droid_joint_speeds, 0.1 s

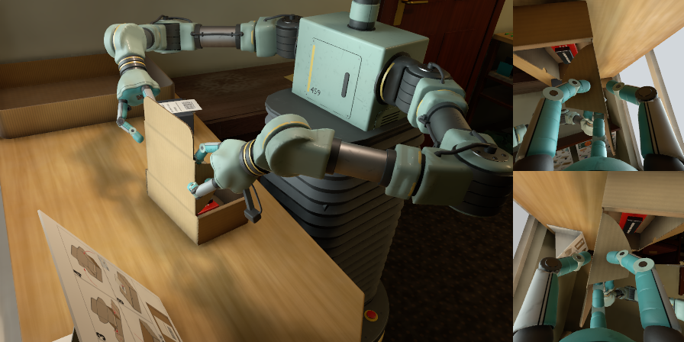R joints 81 48 -70 99 -87 69 53, 548 -106 1009, 17 76 -62, -91 37 20, 28, tips 0 -22 146, 19 12 147, -19 10 147. L joints 93 50 -89 102 -77 54 58, 544 100 1009, 20 -76 -62, 89 40 -20, 28, tips 0 22 147, 19 -12 147, -19 -10 147. Torso joints 302. Base. Camera 898 682 1482, -54 -64 -55, -79 61 6

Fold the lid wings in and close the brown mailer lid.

[-0.01, 0.06, 0.03, 0.14, -0.03, -0.06, 0.13, 0.81, 0.000, 0.000, 0.000, 0.000, 0.000, 0.000, 0.000, 0.000, 0.000, 0.05, 0.05, 0.00, 0.14, -0.08, -0.04, 0.12, 0.81, 0.000, 0.000, 0.000, 0.000, 0.000, 0.000, 0.000, 0.000, 0.000, 0.000, 0.000, 0.000, 0.00]
